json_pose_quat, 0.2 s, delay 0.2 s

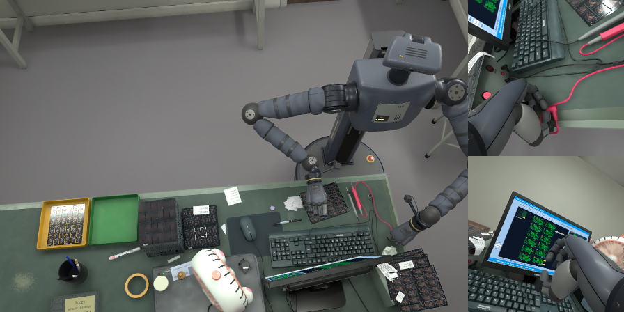R 471 -280 948, 68 20 -71, 73 -15 66, 10, tips 18 29 106, 18 64 108, 6 44 74, -10 40 66, -21 39 59. L 515 53 761, -8 16 -98, -43 89 18, 0, tips 18 -35 106, 19 -55 108, 7 -44 68, -10 -40 60, -21 -41 54. Base. Camera 954 -620 2531, -44 0 -90, 5 100 -3
{"right": {"position": [0.471, -0.280, 0.948], "rotation": [0.172, 0.676, 0.630, 0.341], "gripper": 0.010, "thumb": [0.018, 0.029, 0.106], "index": [0.018, 0.064, 0.108], "middle": [0.006, 0.044, 0.074], "ring": [-0.010, 0.040, 0.066], "little": [-0.021, 0.039, 0.059]}, "left": {"position": [0.515, 0.053, 0.761], "rotation": [0.020, 0.224, -0.971, -0.085], "gripper": 0.000, "thumb": [0.018, -0.035, 0.106], "index": [0.019, -0.055, 0.108], "middle": [0.007, -0.044, 0.068], "ring": [-0.010, -0.040, 0.060], "little": [-0.021, -0.041, 0.054]}, "base": [0.000, 0.000, 0.000]}

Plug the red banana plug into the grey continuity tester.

{"right": {"thumb": [0.017, 0.029, 0.106], "index": [0.017, 0.064, 0.108], "ring": [-0.010, 0.041, 0.066], "little": [-0.022, 0.039, 0.059]}, "left": {"position": [0.515, 0.052, 0.766], "gripper": 0.001, "thumb": [0.018, -0.041, 0.103], "index": [0.020, -0.048, 0.104], "middle": [0.007, -0.044, 0.064], "ring": [-0.010, -0.040, 0.058], "little": [-0.021, -0.042, 0.051]}}
